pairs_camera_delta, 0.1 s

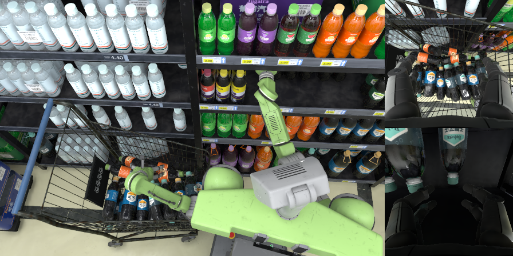R 330 -354 1478, 12 -88 47, -99 -8 10, 55, tips 19 -36 147, 18 36 147, -18 35 147, -18 -35 147. L -216 196 1584, 3 -10 99, 100 6 -3, 126, tips 18 74 147, 18 -74 147, -18 -74 147, -18 74 147. Base. Camera 2432, -5 -46 -88

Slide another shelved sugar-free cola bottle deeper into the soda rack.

R: position x=+35 y=+13 z=-9 rotation rx=+0.6 ry=+1.5 rz=+3.1 grip=-1 thumb thumb_x=+0 thumb_y=+1 thumb_z=+0 index index_x=+0 index_y=+0 index_z=+0 middle middle_x=+0 middle_y=-1 middle_z=+1 ring ring_x=+0 ring_y=+0 ring_z=+1 | L: position x=+0 y=+0 z=+0 | base forward=+0 left=+0 turn_left=+0.0
